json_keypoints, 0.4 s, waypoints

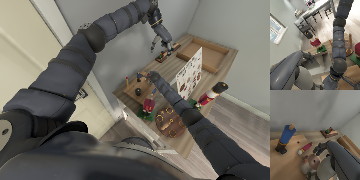R 673 42 71, 17 2 -98, 98 13 17, 58, tips 15 10 124, 24 83 126, 6 83 125, -10 40 66, -22 39 59. L 619 22 377, -6 2 -100, 17 98 1, 79, tips 15 0 124, 24 -94 125, 6 -94 125, -10 -41 66, -22 -39 60. Base. Head 17 56. Camera 118 21 696, 53 16 -83, 29 -96 0
{"right": {"points": [652.4, 38.9, 188.9, 635.1, 36.7, 64.0, 711.0, 46.4, 77.5], "thumb": [15.3, 10.2, 124.4], "index": [23.6, 83.1, 125.6], "middle": [6.1, 82.7, 125.4], "ring": [-9.7, 40.4, 66.4], "little": [-21.6, 39.0, 59.3]}, "left": {"points": [625.6, 19.5, 497.0, 627.1, 70.9, 377.9, 610.0, -26.2, 376.6], "thumb": [15.3, 0.0, 124.4], "index": [23.6, -93.6, 125.2], "middle": [6.5, -93.7, 125.3], "ring": [-10.2, -40.6, 66.4], "little": [-21.6, -39.0, 59.7]}, "base": [0.0, 0.0, 0.000], "head": [0.299, 0.978]}

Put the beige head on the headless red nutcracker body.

{"right": {"points": [653.3, 39.2, 183.2, 642.4, 38.1, 59.4, 705.5, 46.2, 70.7], "thumb": [15.4, 16.6, 124.4], "index": [23.5, 75.7, 125.6], "middle": [6.1, 75.0, 125.4], "ring": [-9.7, 40.4, 66.5], "little": [-21.4, 39.0, 59.2]}, "left": {"points": [625.5, 19.2, 497.2, 627.0, 70.5, 378.1, 609.9, -26.4, 376.8], "thumb": [15.4, -0.1, 124.4], "index": [23.5, -93.8, 125.2], "middle": [6.4, -94.1, 125.3], "ring": [-10.2, -40.6, 66.5], "little": [-21.3, -39.1, 59.7]}}
